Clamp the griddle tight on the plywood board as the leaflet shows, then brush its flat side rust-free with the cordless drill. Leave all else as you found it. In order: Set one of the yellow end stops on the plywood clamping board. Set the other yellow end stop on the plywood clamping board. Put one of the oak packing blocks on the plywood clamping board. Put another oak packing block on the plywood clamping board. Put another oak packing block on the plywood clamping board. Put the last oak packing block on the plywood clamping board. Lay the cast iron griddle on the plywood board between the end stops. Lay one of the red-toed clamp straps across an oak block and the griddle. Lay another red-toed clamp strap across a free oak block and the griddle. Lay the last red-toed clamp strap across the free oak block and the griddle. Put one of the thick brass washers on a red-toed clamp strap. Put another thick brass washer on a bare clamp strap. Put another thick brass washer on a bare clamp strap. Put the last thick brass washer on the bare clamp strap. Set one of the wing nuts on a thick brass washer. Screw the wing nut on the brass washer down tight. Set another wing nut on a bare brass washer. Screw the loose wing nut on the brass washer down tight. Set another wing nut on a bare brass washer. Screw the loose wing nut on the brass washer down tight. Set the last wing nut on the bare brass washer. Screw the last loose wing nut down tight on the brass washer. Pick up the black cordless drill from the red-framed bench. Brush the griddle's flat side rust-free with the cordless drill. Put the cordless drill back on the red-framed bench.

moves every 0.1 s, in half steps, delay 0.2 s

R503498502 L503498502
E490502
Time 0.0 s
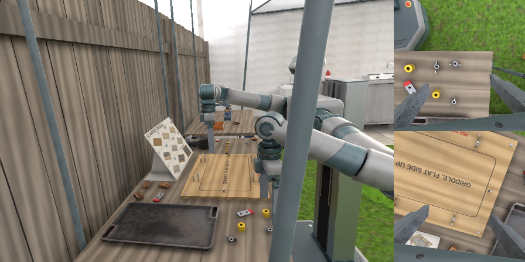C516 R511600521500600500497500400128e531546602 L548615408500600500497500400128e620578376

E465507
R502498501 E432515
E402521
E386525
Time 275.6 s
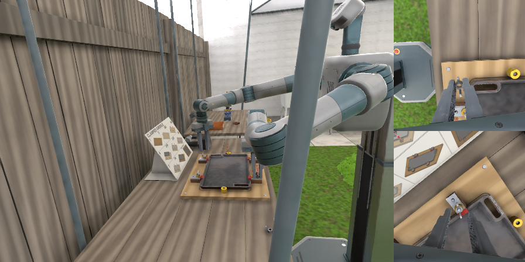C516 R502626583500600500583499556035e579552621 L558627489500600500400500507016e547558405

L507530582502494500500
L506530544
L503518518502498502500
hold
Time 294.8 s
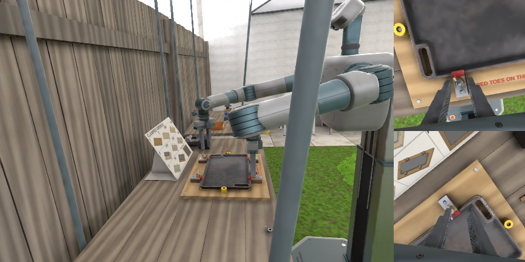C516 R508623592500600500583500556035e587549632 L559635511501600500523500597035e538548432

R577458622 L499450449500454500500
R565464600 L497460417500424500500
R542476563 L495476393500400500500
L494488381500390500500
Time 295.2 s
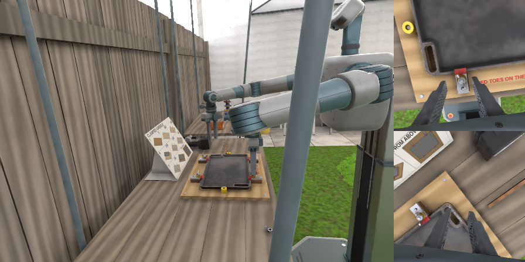C516 R519618611500600500583500556035e598546643 L559630509500600500515500599053e538545429

L494496379500386500500e541506370
L494498377500386500500
L494498377500384500500
L496498377500384500500
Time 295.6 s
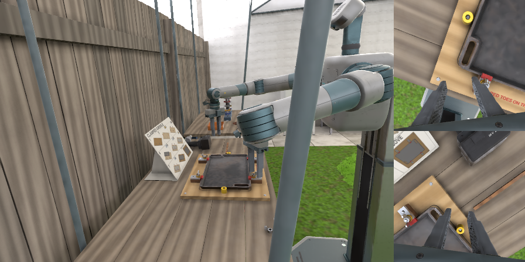C516 R524615619500600500583500556035e604545648 L558627492500600500459500591053e542546409

L496498379498384500500
L496500379498384500500
L494500379498384500500
R502498500 L494500377500384500500e588488392
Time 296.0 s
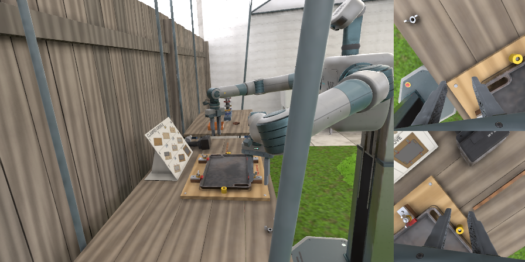C516 R524615619500600500583500556035e604545648 L556627473500600501413500549053e552547388

L494498377500384500500
L496498379500384500500
L494502379500384500500
L494508381500388500500
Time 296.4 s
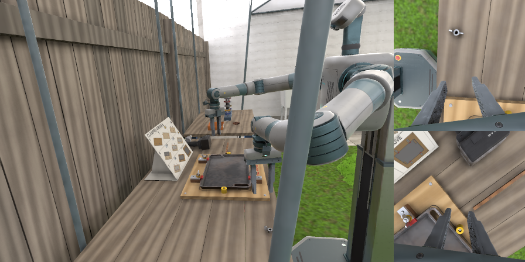C516 R524615619500600500583500556035e604545648 L555627454500600501401500488053e566545370

L495528393500400500500
L496548409498416500500
L499562437498442500500
L499562464498464500500
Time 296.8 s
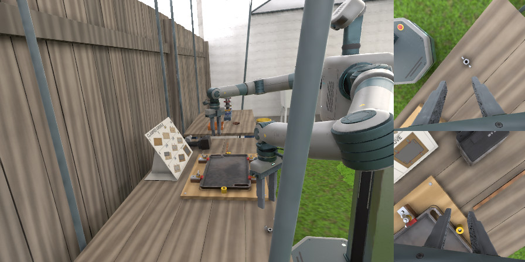C516 R524615619500600500583500556035e604545648 L554629435500600501426500433053e582543356

L501546482
hold
L502510498500498500500
hold
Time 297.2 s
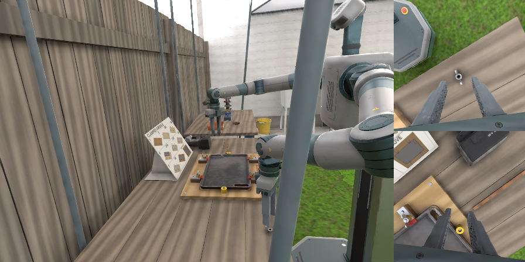C516 R524615619500600500583499556035e604545648 L553638427500600500446500416053e587545353

L502498502
hold
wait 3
L502498502
R502498498
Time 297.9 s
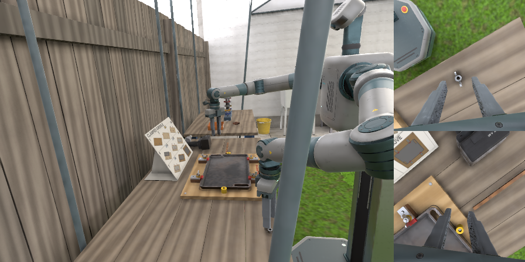C516 R524615619500600500583500556035e604545648 L553640427500600500447500415053e587546353

hold
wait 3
L502508500500486500482
L504520501500472500500
L504534501500462500500e491514508
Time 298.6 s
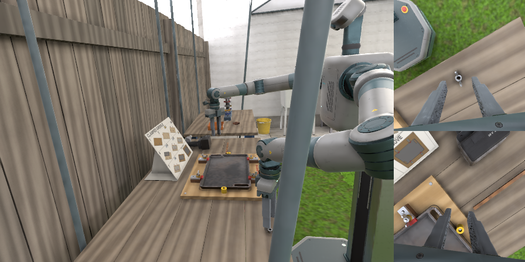C516 R524615619500600500583500556035e604545648 L553640427500600500448500415052e587546353

L506542501500464500500e490516510
L506546499500474500500
L504544499
L502530500
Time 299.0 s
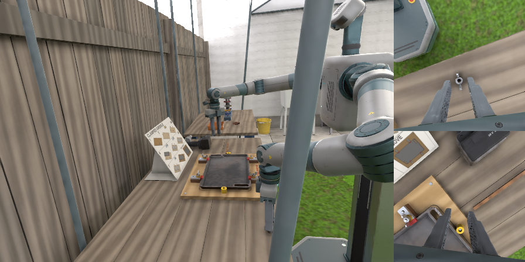C516 R524615619500600500583500556035e604545648 L554646427500600500465500406035e586548354

hold
hold
L502500500500498502475
hold
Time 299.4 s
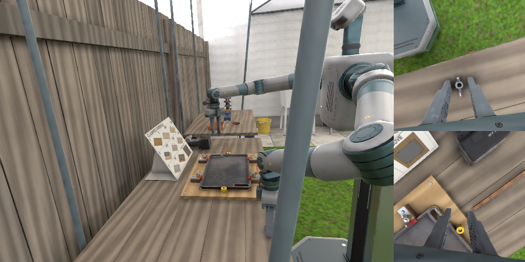C516 R524615619500600500583500556035e604545648 L554650427500600500467500406035e586550355

hold
L500498502500500500500
hold
hold
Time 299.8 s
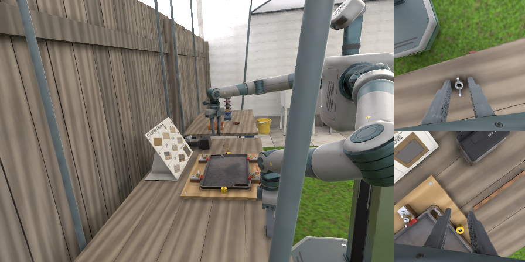C516 R524615619500600500583500556035e604545648 L554650427500600500468500405027e586550355

L502498500
hold
L502498500500500500493
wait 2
L502472500
L502444500
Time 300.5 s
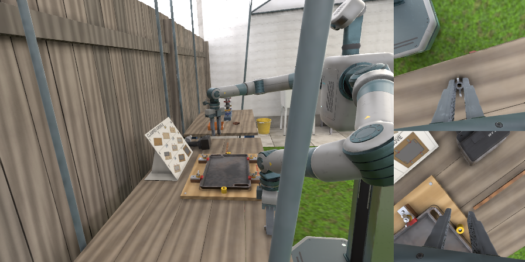C516 R524615619500600500583500556035e604545648 L554650427500600500468500405016e586550355

L503414504
R504498501 L504396511500502500500
L507396539500508500500
L509406572500514500500e447484532
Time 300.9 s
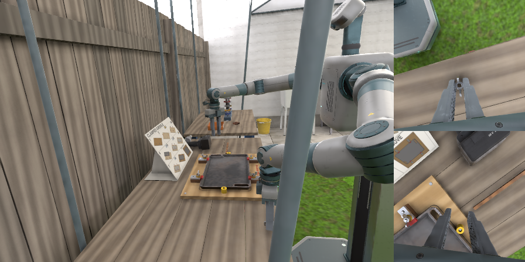C516 R524615619500600500583499556035e604545648 L554643427500600500468500405016e587547354

L514434611500520498500e408504566
L517462639500526498500e384524597
L520484655500528498500e372536621
L520494663500530500500e373542637
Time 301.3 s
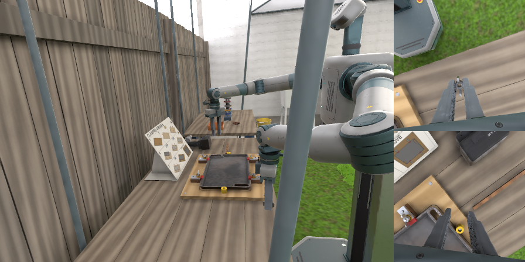C516 R524615619500600500583499556035e604545648 L555628439500600500461500408016e576545361

L520496665500530500500e378538653
L521496667500530502500e388536663
L520498665500530500500e401532669
L520498665502530500500e416528672
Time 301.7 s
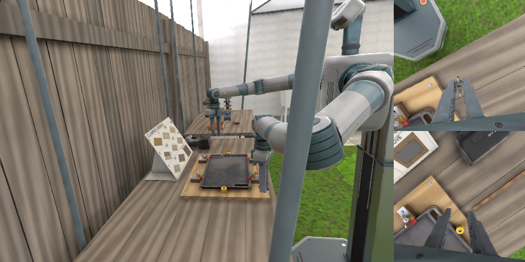C516 R524615619501600500583499556035e604545648 L558627461500600500448500415016e561550377

L521498667502530500500e427520676
L521498667502528502500
L522496665502528502500
L522496665502530502500
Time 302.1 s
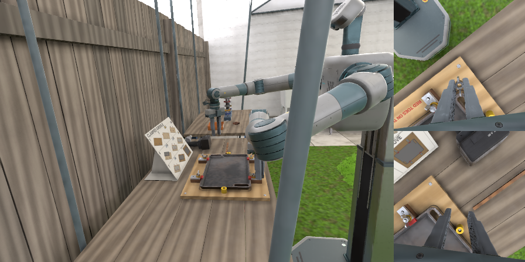C516 R524615619500600500583500556035e604545648 L560627488500600499435500424016e546555405

L522498665502530500500
L522498665502530500500
L520498665502530500500
L520496663502530502500
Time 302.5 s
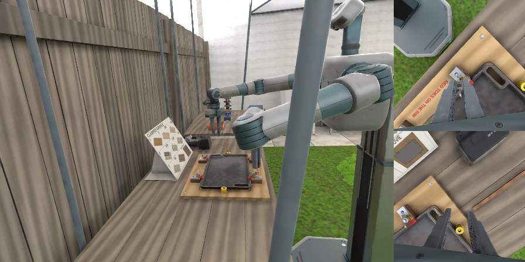C516 R524615619500600500583500556035e604545648 L563627514500600500423500436016e540557433

L520496663502530502500
L520496663502530502500e527488660
L520498663502530502500
L518502655502528502500
